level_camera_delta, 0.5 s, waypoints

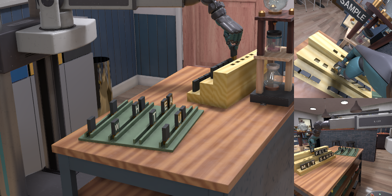R 337 488 2000, 0 100 10, 80 6 -59, 0, tips 15 39 122, 16 62 122, 7 32 70, -7 29 64, -17 31 56. Camera 664, -2 33 94, 100 5 0

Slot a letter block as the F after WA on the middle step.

R502524502501500499500t501514494i502486496m500500500r500500499l500500501
